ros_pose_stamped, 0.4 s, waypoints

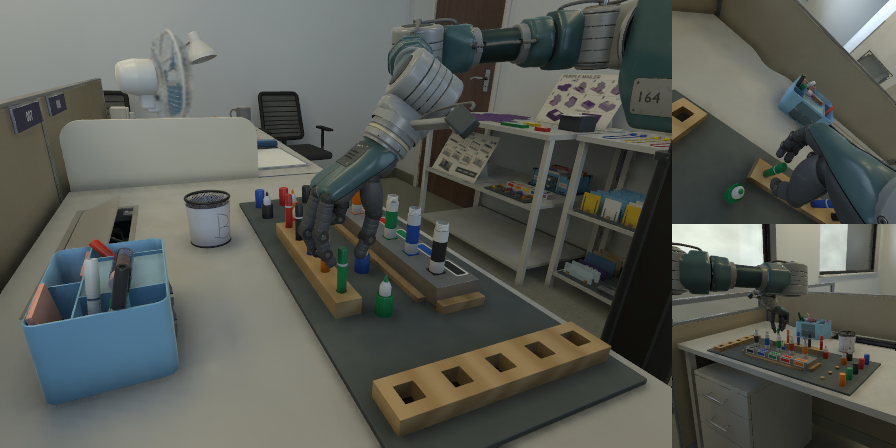R 646 -17 89, 0 0 -100, 100 0 0, 29, tips 15 25 124, 24 69 125, 6 69 125, -10 40 66, -21 39 59. Base. Camera 840 393 304, -38 -85 -36, -92 40 3
pose: {position: {x: 0.6460, y: -0.0166, z: 0.0895}, orientation: {x: 0.708, y: 0.706, z: 0.001, w: 0.001}}
gripper: {position: 0.0288}
thumb: {thumb_x: 0.0147, thumb_y: 0.0251, thumb_z: 0.1241}
index: {index_x: 0.0239, index_y: 0.0689, index_z: 0.1253}
middle: {middle_x: 0.0063, middle_y: 0.0690, middle_z: 0.1248}
ring: {ring_x: -0.0098, ring_y: 0.0399, ring_z: 0.0659}
little: {little_x: -0.0212, little_y: 0.0387, little_z: 0.0594}
base: {forward: 0.0000, left: 0.0000, turn_left: 0.000}

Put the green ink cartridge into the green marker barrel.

pose: {position: {x: 0.6458, y: -0.0169, z: 0.0896}, orientation: {x: 0.709, y: 0.706, z: 0.001, w: 0.001}}
gripper: {position: 0.0170}
thumb: {thumb_x: 0.0147, thumb_y: 0.0319, thumb_z: 0.1247}
index: {index_x: 0.0222, index_y: 0.0627, index_z: 0.1238}
middle: {middle_x: 0.0043, middle_y: 0.0630, middle_z: 0.1228}
ring: {ring_x: -0.0099, ring_y: 0.0400, ring_z: 0.0653}
little: {little_x: -0.0210, little_y: 0.0391, little_z: 0.0593}
base: {forward: -0.0001, left: -0.0001, turn_left: 0.000}
